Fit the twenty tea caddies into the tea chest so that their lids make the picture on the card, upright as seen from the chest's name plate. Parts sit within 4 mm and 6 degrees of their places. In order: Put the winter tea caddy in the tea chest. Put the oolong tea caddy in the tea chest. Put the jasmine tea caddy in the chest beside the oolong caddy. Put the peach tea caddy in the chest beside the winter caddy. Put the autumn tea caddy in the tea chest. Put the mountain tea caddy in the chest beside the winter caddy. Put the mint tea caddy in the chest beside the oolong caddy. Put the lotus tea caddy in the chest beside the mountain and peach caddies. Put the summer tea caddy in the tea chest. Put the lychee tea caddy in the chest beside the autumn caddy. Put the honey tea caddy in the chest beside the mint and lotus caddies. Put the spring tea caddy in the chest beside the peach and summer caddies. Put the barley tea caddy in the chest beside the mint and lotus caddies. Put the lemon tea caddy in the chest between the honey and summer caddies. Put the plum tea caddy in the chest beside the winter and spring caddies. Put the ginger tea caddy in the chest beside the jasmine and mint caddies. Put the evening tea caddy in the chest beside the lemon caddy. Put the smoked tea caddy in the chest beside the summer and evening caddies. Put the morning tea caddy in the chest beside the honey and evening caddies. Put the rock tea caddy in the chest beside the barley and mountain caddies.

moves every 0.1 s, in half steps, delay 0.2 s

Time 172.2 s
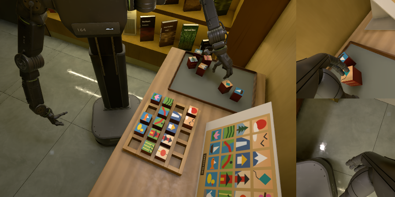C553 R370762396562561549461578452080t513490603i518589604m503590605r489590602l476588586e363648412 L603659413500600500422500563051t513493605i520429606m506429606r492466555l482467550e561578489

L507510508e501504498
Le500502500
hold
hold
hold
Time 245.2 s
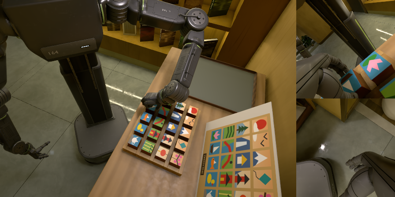C553 R360762343548561563475578443080t513490603i518589604m503590605r489590602l476588586e347648357 L512668365500600500592500461039t512487604i520436605m506436605r492465547l482465543e550594417

hold
Lt501485498i499507499m499508498
Lt500494500i500503500m500503500
L500498500t500501500i500499500m500499500
L500494500t500501500
L499478502t500501500i500498500m500498500
L501454503500498500500t500502500i500498500m500498500
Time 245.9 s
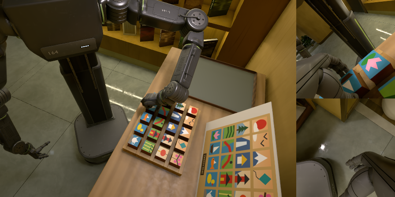C553 R360762343548561563475578443080t513490603i518589604m503590605r489590602l476588586e347648357 L512669365500600500592500460042t513489605i521434606m505434605r491464547l482465543e550595417

L513420509500490500500t500504500i500495500m500495500r500501501l500500501
L532392520500476500500r501502503
L566384538500456500500t500502500i499497500r500501502l501502504
L596392554500436500500r500501505l500501503
L621424570500420500500
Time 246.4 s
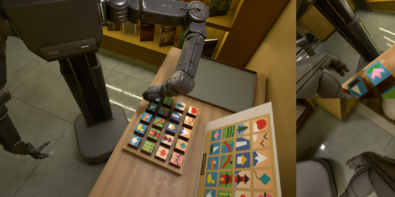C553 R360762343548561563475578443080t513490603i518589604m503590605r489590602l476588586e347648357 L516655366500600500595500468051t513493605i521429605m505429605r492466549l482465544e551590423

L634456577500410500500l500500501
L640482578502406501500r500500502l500500501
L640494578502404501500r500500502e459478596
L640498578501404498500l501500501e459486580
L640500578501404498500l501500501
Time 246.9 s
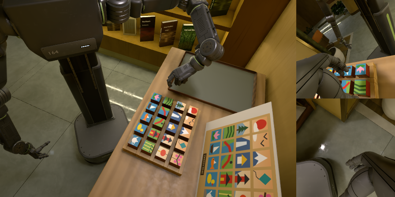C553 R360762343548561563475578443080t513490603i518589604m503590605r489590602l476588586e347648357 L542642381499600500596501530051t513493605i520429606m505429605r492466554l481467548e545580451

L640500578501406498500r500500501
L640500578501406498500l500500501
L640500578501406498500
L640500578501406498500
L633506574501410498500
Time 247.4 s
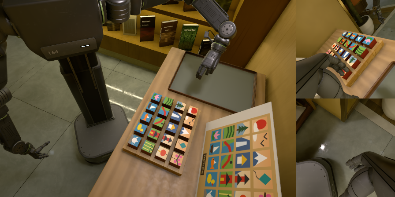C553 R360762343548561563475578443080t513490603i518589604m503590605r489590602l476588586e348648357 L573642398499600500552501585051t513493605i520429606m505429605r492466555l482467549e538578464

L619514566501418498500
L591524551502436496500
L561528535502458496500
L532520517502478496500
hold
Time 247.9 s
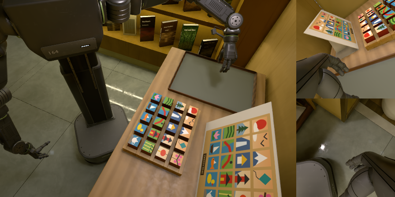C553 R360762343548561563475578443080t513490603i518589604m503590605r489590602l476588586e348648357 L599645412499600500495500600051t513493605i520429606m505429605r492466555l482467549e537578465

L500502500
hold
hold
hold
hold
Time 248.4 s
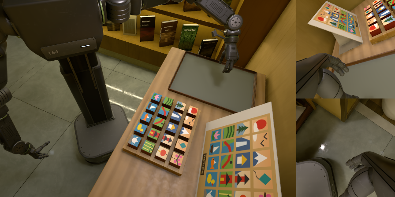C553 R360762343548561563475578443080t513490603i518589604m503590605r489590602l476588586e348648357 L602647413500600500488500599051t513493605i520429606m505429605r492466555l482467549e538578464

L498500499
hold
hold
hold
hold
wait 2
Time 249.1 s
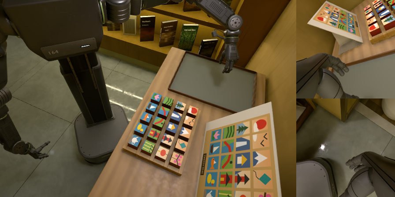C553 R360762343548561563475578443080t513490603i518589604m503590605r489590602l476588586e348648357 L602648413500600500488500599051t513493605i520429606m505429605r492466555l482467549e538578464

hold
hold
hold
hold
hold
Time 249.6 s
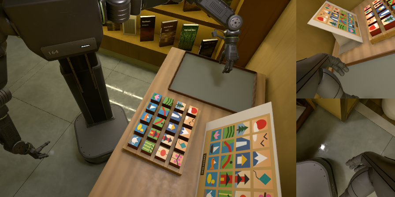C553 R360762343548561563475578443080t513490603i518589604m503590605r489590602l476588586e348648357 L602648413500600500488500599051t513493605i520429606m505429605r492466555l482467549e538578464

done
